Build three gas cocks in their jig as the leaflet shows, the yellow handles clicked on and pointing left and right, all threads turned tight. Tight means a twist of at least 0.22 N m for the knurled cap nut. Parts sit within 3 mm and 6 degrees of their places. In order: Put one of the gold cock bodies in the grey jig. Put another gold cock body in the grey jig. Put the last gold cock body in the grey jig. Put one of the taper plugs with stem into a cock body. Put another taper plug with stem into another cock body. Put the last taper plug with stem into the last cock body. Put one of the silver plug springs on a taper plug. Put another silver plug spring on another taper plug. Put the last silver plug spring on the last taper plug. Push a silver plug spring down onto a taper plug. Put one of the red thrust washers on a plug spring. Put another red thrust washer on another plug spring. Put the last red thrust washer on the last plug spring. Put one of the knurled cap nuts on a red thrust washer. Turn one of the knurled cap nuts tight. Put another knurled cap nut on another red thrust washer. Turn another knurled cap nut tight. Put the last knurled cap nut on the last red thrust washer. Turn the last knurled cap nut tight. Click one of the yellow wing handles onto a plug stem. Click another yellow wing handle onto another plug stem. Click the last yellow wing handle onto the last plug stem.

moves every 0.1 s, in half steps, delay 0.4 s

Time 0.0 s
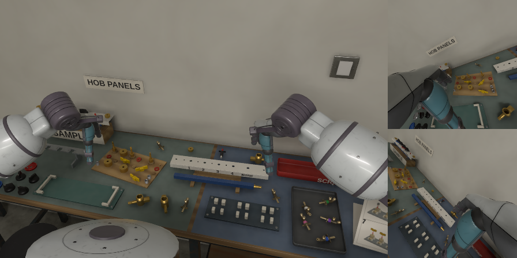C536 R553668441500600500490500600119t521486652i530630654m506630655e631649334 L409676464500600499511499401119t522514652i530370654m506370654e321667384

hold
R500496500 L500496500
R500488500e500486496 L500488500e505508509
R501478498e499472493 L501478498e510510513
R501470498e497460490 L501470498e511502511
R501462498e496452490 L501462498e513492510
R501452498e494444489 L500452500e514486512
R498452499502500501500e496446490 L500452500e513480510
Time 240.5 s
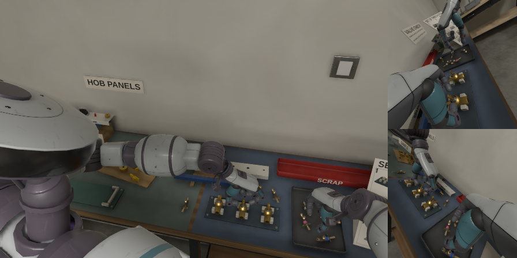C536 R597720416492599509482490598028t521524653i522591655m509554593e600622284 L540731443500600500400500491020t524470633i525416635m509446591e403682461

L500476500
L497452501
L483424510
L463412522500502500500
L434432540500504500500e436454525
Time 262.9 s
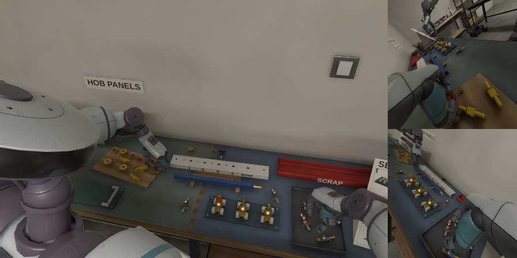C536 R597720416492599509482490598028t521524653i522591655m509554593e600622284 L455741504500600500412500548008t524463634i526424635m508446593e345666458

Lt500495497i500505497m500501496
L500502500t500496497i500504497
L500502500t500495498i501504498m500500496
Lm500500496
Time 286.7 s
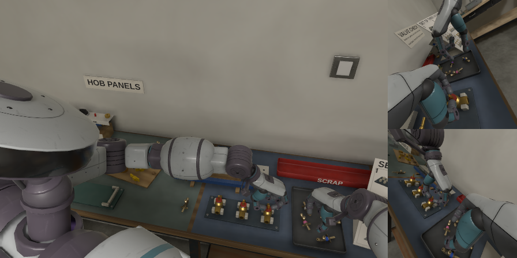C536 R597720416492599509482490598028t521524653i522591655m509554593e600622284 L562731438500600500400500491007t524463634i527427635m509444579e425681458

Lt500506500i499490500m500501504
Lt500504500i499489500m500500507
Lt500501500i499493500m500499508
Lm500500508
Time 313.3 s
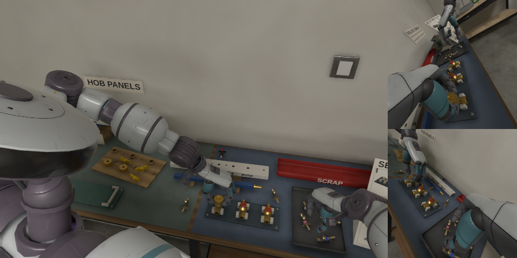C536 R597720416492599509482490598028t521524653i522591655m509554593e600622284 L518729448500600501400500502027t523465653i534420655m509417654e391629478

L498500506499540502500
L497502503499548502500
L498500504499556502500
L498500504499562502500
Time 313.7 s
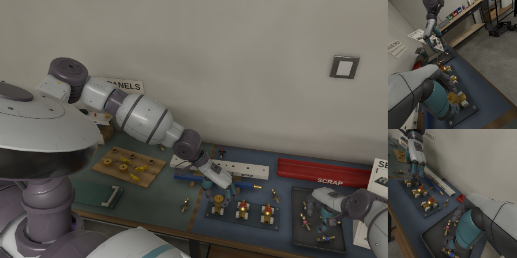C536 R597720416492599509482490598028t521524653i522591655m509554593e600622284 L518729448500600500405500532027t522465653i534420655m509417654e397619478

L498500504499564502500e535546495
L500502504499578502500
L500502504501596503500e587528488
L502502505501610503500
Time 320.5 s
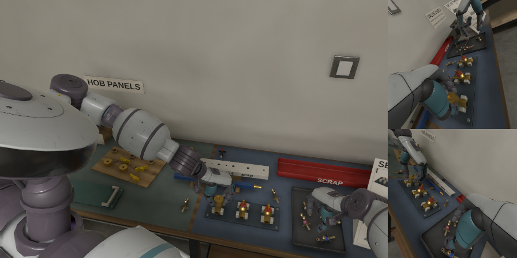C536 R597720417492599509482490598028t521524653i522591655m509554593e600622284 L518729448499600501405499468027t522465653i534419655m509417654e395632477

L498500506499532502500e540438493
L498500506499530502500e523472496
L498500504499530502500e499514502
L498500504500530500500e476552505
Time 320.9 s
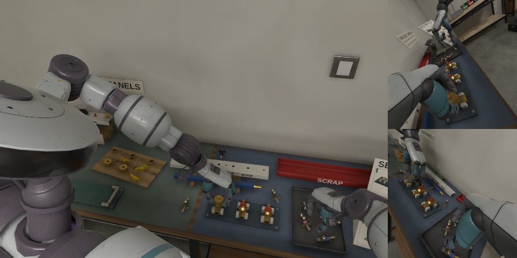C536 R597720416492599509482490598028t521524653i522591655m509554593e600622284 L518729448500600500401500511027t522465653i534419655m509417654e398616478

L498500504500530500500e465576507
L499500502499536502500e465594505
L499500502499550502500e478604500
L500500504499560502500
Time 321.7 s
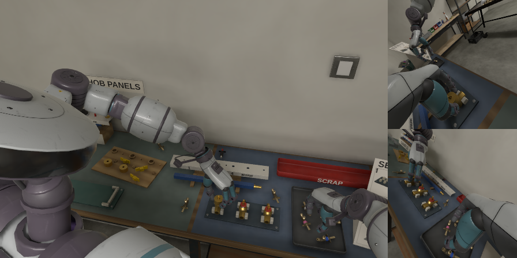C536 R597720416492599509482490598028t521524653i522591655m509554593e600622284 L518729448500600501420500560027t522465653i534419655m509417654e397628478

L503500503500614504500
L503500503502620505500e630496473
L504502502502622505500e628488468
L504500502503618503500e616468465
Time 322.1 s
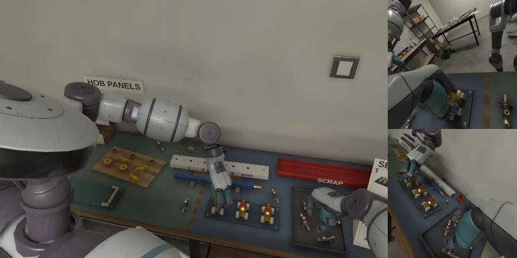C536 R597720416492599509482490598028t521524653i522591655m509554593e600622284 L518729449501600500466500594027t522464653i534419655m509417654e405639476

L504498502503602503500
L502498501503574503500t502486496i498509497m499508498e564476476
L502500501503538503500
hold
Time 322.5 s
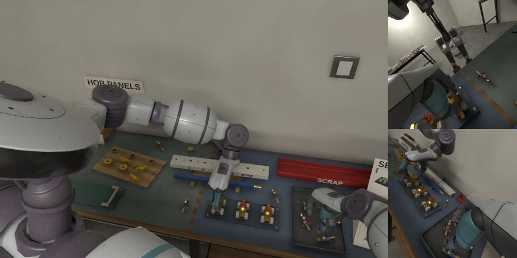C536 R597720416492599509482490598028t521524653i522591655m509554593e600622284 L518729449501600499548500588027t521465653i534419655m509417654e429639471

L499498502502502501500
hold
Lt501491498i499505499m500504499
L502500501500498500500t500498500i500501500m500501500
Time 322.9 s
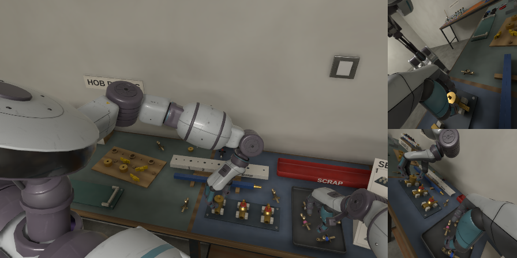C536 R597720416492599509482490598028t521524653i522591655m509554593e600622284 L519729449500600500581500558027t521465653i533419654m508417654e442635467

L502500501500492500500t500501500i500499500m500499500
L500500500500482500500
L499500502500460500500t500501500i500499500m500499500
L497500501500422500500i500499500e445512523
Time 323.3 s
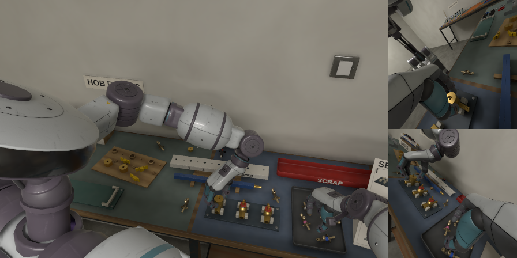C536 R597720416492599509482490598028t521524653i522591655m509554593e600622284 L518729449500600500581500558027t521465653i533419655m508417654e442635467

L497502501501392498500t500504500i500496500m500497500
L496500500499380497500m500496500e391508535
L496498500497378497500i500497499m500497499
L496496500497376497500i500498500m500499500e371492529
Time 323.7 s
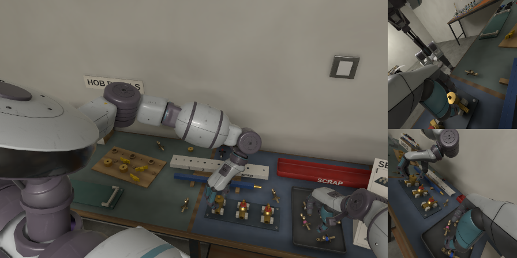C536 R597720416492599509482490598028t521524653i522591655m509554593e600622284 L519729449500600500568500574031t521467653i534417655m508415655e440636468

L496500498497382497500i500499500m500501500
L497496497498398495500t500501500e401470515
L499496497500412496500
L499496497500424496500m501501500e450448506
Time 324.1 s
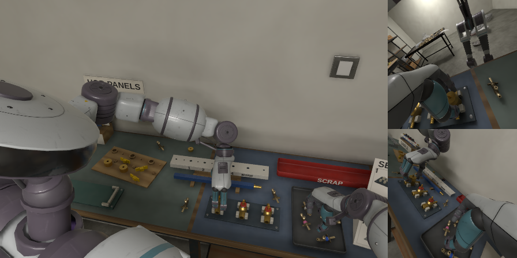C536 R597719417492599509482490598028t521524653i522591655m509554593e600622284 L518729449499600501489499599038t521471653i534413654m508411654e420637474

L500500496498440495500
L501498498500456496500
L499500497501462498500e506444500
L499500497500464500500
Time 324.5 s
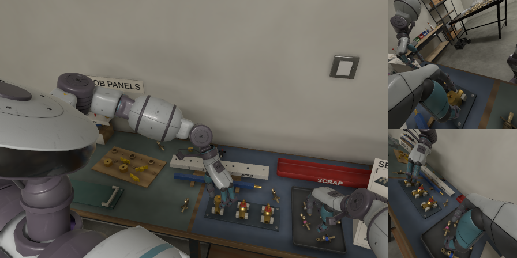C536 R597719417492599509482490598028t521524653i522591655m509554593e600622284 L518729449498600501427498568039t521471653i534412654m508412654e401631477

L499498497500464500500
L499500497500464500500e500478500
L500500496499460497500e471532503
L499502497499456497500e451578504
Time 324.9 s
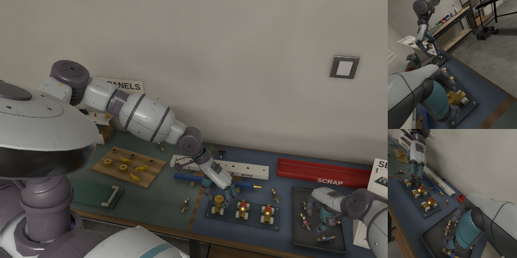C536 R597720417492599509482490598028t521524653i522591655m509554593e600622284 L517729449499600501409499540039t521471653i534412654m509412655e398621478

L501496503501452498500
L501498503501450498500
L503500499501450498500
L503500499502438501500e495564496
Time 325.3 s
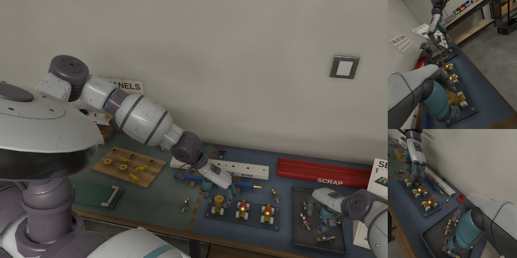C536 R597720416492599509482490598028t521524653i522591655m509554593e600622284 L517729448499600500401499514039t521471653i534412654m509412655e398617478

L503500499502420501500e518564494
L503500497501406498500
L504498500501396498500e566564486
L504500500502388501500e594558482
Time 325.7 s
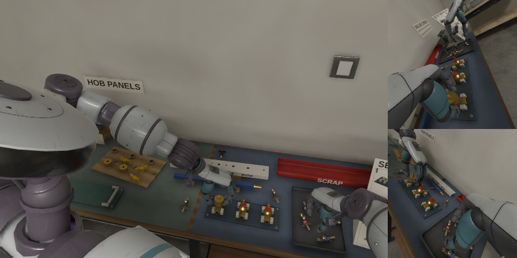C536 R597720416492599509482490598028t521524653i522591655m509554593e600622284 L518729448500600499402500478039t521471653i534412654m509412655e390632477

L504500500504382502500e614560475
L503504497501382503500e619560469
L503502497501394503500e611530472
L503498499502414505500e599486480
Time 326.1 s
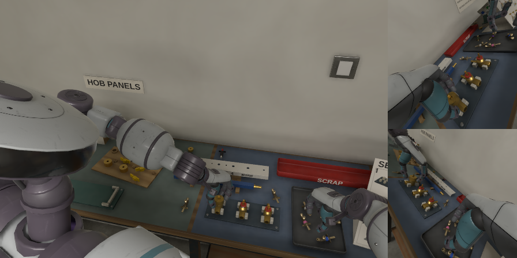C536 R597719417493599509482490598028t521524653i522591655m509554593e600622284 L518729448501600498438499421039t521471653i534412654m509412655e397645476

L498498499502450505500e565472488
hold
hold
hold
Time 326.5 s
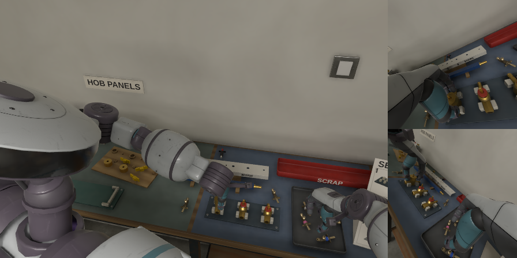C536 R597720416492599509482490598028t521524653i522591655m509554593e600622284 L519729448502600499512499401039t521471653i534412654m509412655e418655471

Lt501499500i500501500m500502500e506488502
L502500501500504500500t501496500i500504500m500505500
L503500499500514500500m500505500e497476507
L498500499500530500500t500496500i500505500m500505500
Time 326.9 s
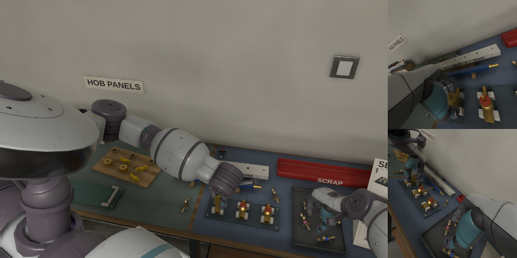C536 R597720416492599509482490598028t521524653i522591655m509554593e600622284 L519729448500600500526500404039t521471653i534412654m509412655e426652469

L498498499499566502500t500497500i500505500m499500500
L496500500499600502500t500497500m500499499e419444529
L496500500500618500500t500501500i500500499m500502499e398434532
L494500500498622499500t500495499i500502499m500506499e390436526
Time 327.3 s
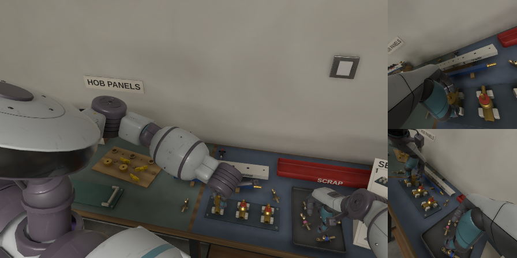C536 R597720416492599509482490598028t521524653i522591655m509554593e600622284 L519729448500600500520500402032t522468653i534416654m509416655e426649470

L494502500498618499500t500488497i499504499m500508498e395442518
L495498502498614499500t501484496i499508498m500508497
L495498502496602498500e446434506
L497500503496590498500i499509498m500508498
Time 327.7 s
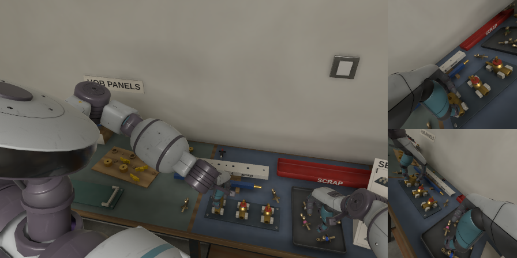C536 R597720416492599509482490598028t521524653i522591655m509554593e600622284 L518729448498600501451500413031t522468653i534418654m509416654e413638475

L497500501496580500500t500486497e523398496
L497498503497560501500
L498498504497534501500m499509497
L497500501497520501500
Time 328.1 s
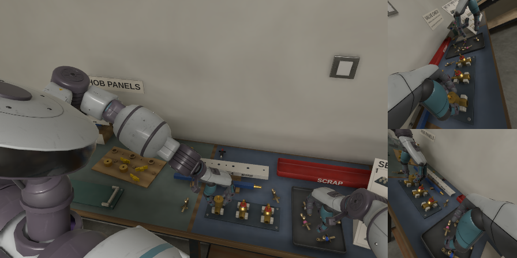C536 R597720416492599509482490598028t521524653i522591655m509554593e600622284 L518729448499600501404499472027t523465653i534418654m509418654e397626478

L497500503497516501500
L497500501497514501500
L498502499499514502500
L497500503501514503500e557438478
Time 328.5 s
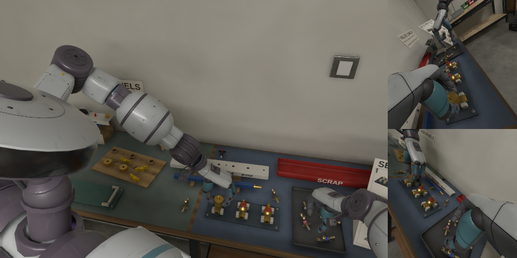C536 R597720416492599509482490598028t521524653i522591655m509554593e600622284 L518729448500600501400500509027t523465653i534418655m509418655e403609477

L498500506501514503500e529466488
L498500506499514502500
L497500501500514500500e469540513
L496502500500516500500
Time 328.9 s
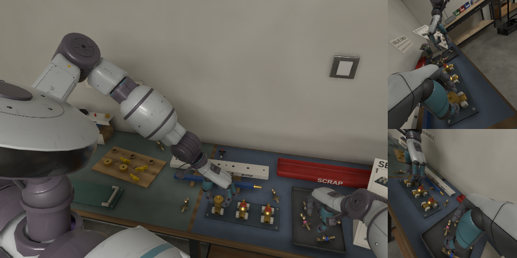C536 R597720417492599509482490598028t521524653i522591655m509554593e600622284 L518729448500600500402500520027t523465653i534418655m508418654e411598474

L497500501499516502500
L497502501499514502500
L497500501499514502500
L497500501499516502500
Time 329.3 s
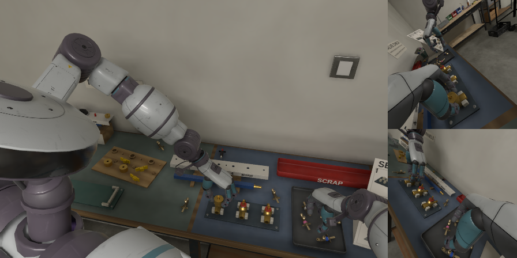C536 R597720416492599509482490598028t521524653i522591655m509554593e600622284 L518729448500600501405500530027t523465653i534418655m508418654e412599474

L497500501499518502500
L497500501499532502500
L497500501499550502500t499487496e490578504
L497502503497562501500
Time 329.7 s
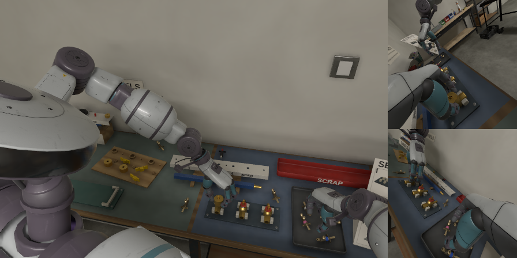C536 R597720416492599509482490598028t521524653i522591655m509554593e600622284 L518729448500600501409500541027t523465653i534418655m508418654e404610477

L498502504499568502500e529558497
L500500504499584502500
L500500504500602504500e590534485
L501502503500614504500e613522477
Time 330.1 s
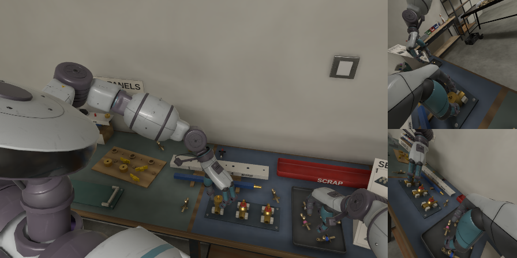C536 R597720416492599509482490598028t521524653i522591655m509554593e600622284 L518729448500600501423500564027t522465653i534418655m508418654e401622478

L503500503500620504500e626508472
L503500503500622504500e627500465
L503500503502622505500
L503498503505608504500e601476464
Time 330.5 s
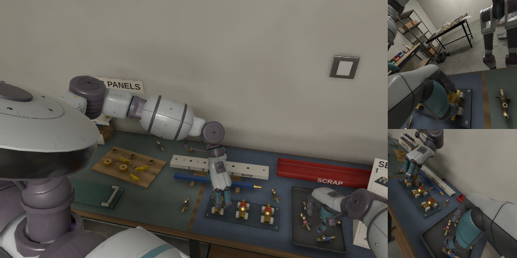C536 R597720416492599509482490598028t521524653i522591655m509554593e600622284 L518729449501600500477500597027t521465653i534419655m508418654e410634476

L502500501503588503500e579466470
L501498503503552503500
L501500503503522503500
hold
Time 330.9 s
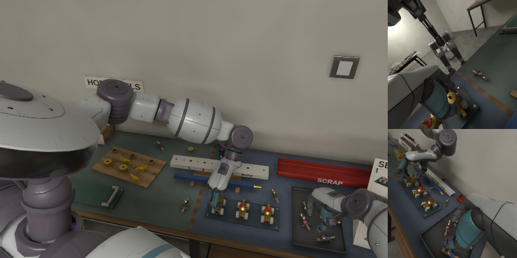C536 R597720416492599509482490598028t521524653i522591655m509554593e600622284 L518729449501600499559500581027t521465653i534419654m508418654e434635470

Lt502486497
L500500500500500500500
hold
hold
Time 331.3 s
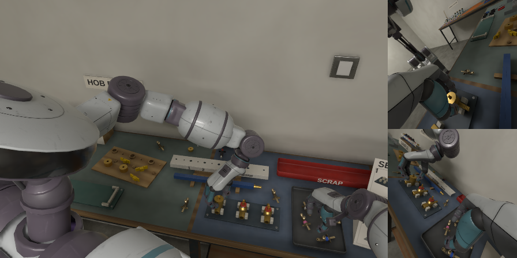C536 R597720416492599509482490598028t521524653i522591655m509554593e600622284 L519729449500600500582500558027t521465653i534419654m508418654e444630466

hold
L500500500
hold
hold
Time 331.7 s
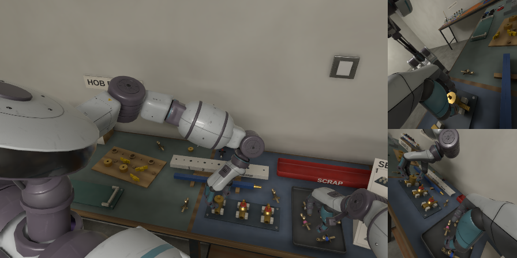C536 R597720416492599509482490598028t521524653i522591655m509554593e600622284 L519729449500600500582500557027t521466653i534419654m508419654e444630466

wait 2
Le497508501
Le493522501
L500500500500498500500t503486496e488534502
Lt503488497i498507498m500507498e487538501
L501500503500498500500t501495499i499503499m500503499
L500500504502496501500t499500500i501500500m500499500
L500498504502488501500t499501500i501499500
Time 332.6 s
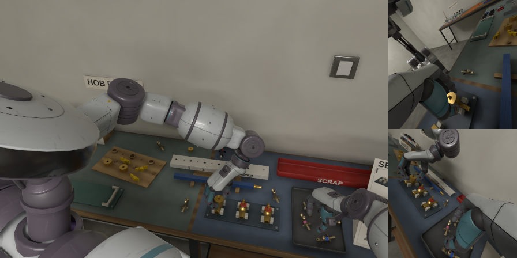C536 R597720416492599509482490598028t521524653i522591655m509554593e600622284 L519729449500600500582500558027t521466653i534419654m508419654e444632466

L501500503500476500500t500501500m500499500
L499502502500442500500t500501500i499499500
L495502502501404498500t500502500i499498500m500499500e424518527
L495500502499384497500t500504500i499495500m500496500
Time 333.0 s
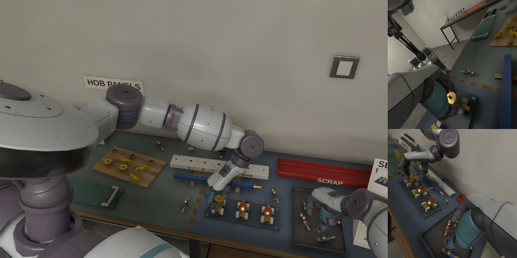C536 R597720416492599509482490598028t521524653i522591655m509554593e600622284 L519729449500600500580500560029t521467653i534418655m508417654e442637467

L497498503500378496500i500494500m500496499e380508535
L496500500499376497500i500497500m501497499e372500532
L496498498500378496500m501499500e371490525
L497496497498390495500e387482518
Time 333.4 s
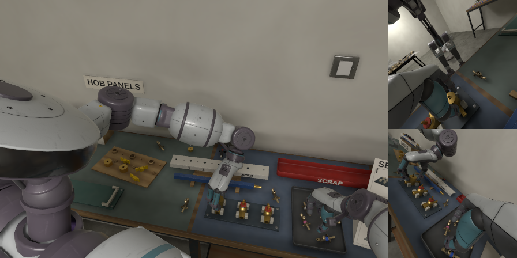C536 R597720416492599509482490598028t521524653i522591655m509554593e600622284 L518730449499600501542499591033t521468653i534416655m508414655e434640469

L497496497498406495500m500501500
L498502495498416495500e433464509
L500498496498430495500
L501496498500444496500
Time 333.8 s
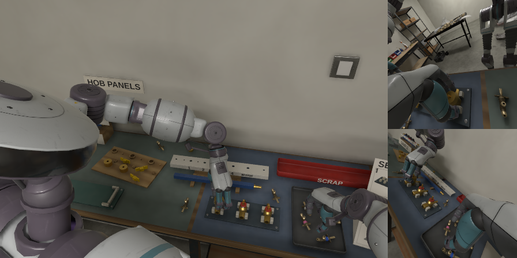C536 R597720417492599509482490598028t521524653i522591655m509554593e600622284 L518729449498600502458497591040t521471653i534412655m509411654e410640475

L499500497501452498500e490450503
L499500497501454498500
L500498496499456497500e488480502
L499502493499454497500e470534499
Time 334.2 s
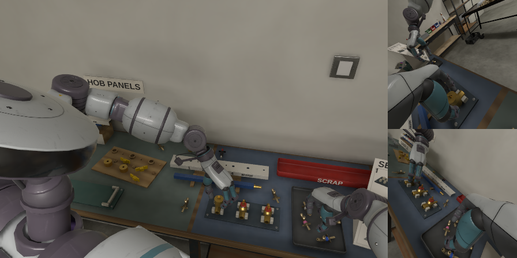C536 R597720417492599509482490598028t521524653i522591655m509554593e600622284 L518729449499600500416499554039t521471653i534412655m509412654e396632477

L500502496500448500500e457580495
L502496501501444498500
L501500503501442498500
L502498501503438499500
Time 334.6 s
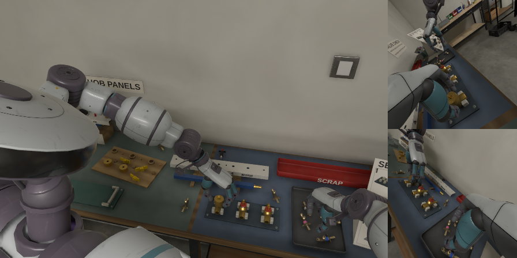C536 R597720416492599509482490598028t521524653i522591655m509554593e600622284 L518729448499600500403499524039t521471653i534412655m509412654e394624478

L503498497503426499500
L503500497501416498500
L503500499501404498500e554564485
L504500500502390501500
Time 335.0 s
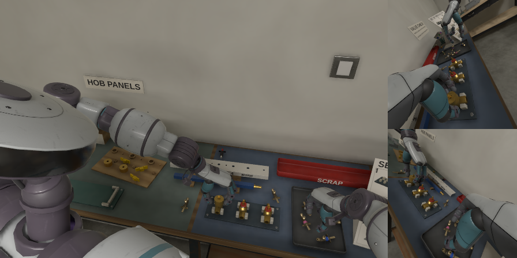C536 R597720417492599509482490598028t521524653i522591655m509554593e600622284 L517729448499600499401499484039t521471653i534412655m509412654e388639477

L505500498502380501500e612566475
L506502496502378501500
L503500497503386503500e615562461
L502502496502402505500e601540464
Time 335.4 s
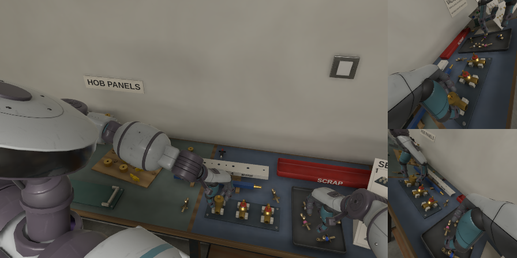C536 R597720416492599509482490598028t521524653i522591655m509554593e600622284 L518729448500600499430499429039t521471653i534412655m509412654e392652474

L501500498502432505500
L499500497502468505500
hold
L497500501
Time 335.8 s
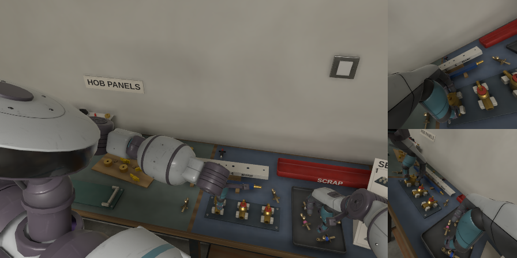C536 R597720416492599509482490598028t521524653i522591655m509554593e600622284 L519729448502600499505499400039t521471653i534412655m509412654e412667468

hold
Lt501497500i500504500m500503500e502490505
L501502498500502500500t501496500i500505500m500504500e503480508
L500500500500510500500t500496500i500505500m500504500e497476512
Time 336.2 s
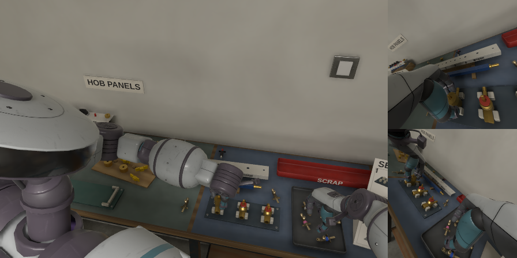C536 R597720416492599509482490598028t521524653i522591655m509554593e600622284 L519729448500600500527500404039t521471653i534412655m509412654e421670464

L500498500500520500500t500496500i500505500m500504500e487478512
L498500499500546500500t500497500i500505500m500499500
L498500499500584500500t500496500i500501500m500499500e427448535
L496500500497612501500t500493499i499504499m500504499
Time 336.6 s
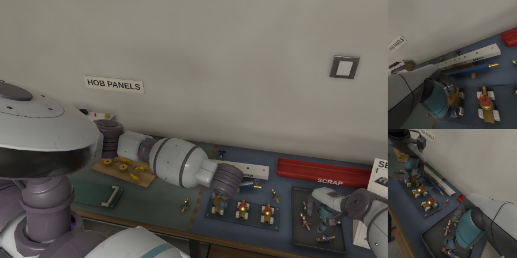C536 R597720416492599509482490598028t521524653i522591655m509554593e600622284 L519729448500600501526501403033t521468653i534416655m509415654e422668465

L494500500497622501500t501485496i499507498m500509498e383430537
L493500501498620499500t501478493i498511496m499512496
L493500501498614499500e401434520
L494500504496604498500t500478493i498512497m499512496
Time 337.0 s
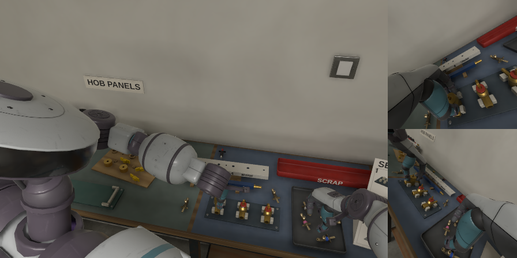C536 R597720416492599509482490598028t521524653i522591655m509554593e600622284 L519729448499600501482501402030t522466653i534419655m509414654e415661469

L496500505496590498500e452436511
L496500505496576498500
L496502505498570499500t499479494
L498502506497562501500
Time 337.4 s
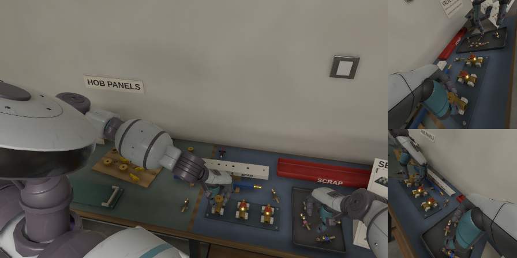C536 R597720416492599509482490598028t521524653i522591655m509554593e600622284 L518729448498600501415499447025t523464653i533420654m508416654e395647475

L498502506497552501500e527434507
L497502507497546501500
L499502508499546502500
L501500509499546502500e507520499
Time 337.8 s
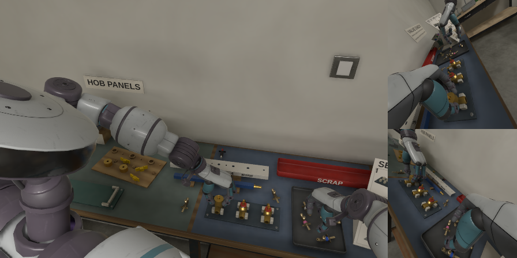C536 R597720416492599509482490598028t521524653i522591655m509554593e600622284 L518729448500600501400500500025t523464653i533421655m508416654e389635477

L500502506499548502500e497558497
L500504506499554502500
L500502506499560502500t498479494m500513496
L502502505499562502500
